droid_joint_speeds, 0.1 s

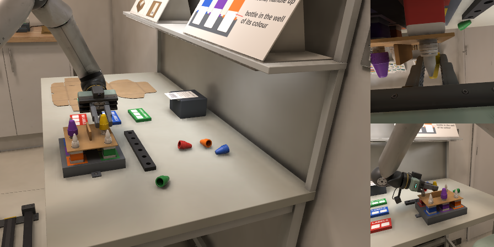R joints -38 44 8 100 -45 100 -22, 418 163 102, 0 -94 -34, 100 0 0, 24. Torso joints 467. Base. Camera 292 -695 465, 37 84 -39, 92 -38 5

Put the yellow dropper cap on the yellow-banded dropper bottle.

[0.00, 0.04, 0.00, 0.00, 0.00, -0.03, 0.03, 0.87, 0.000, 0.000, 0.000, 0.00]
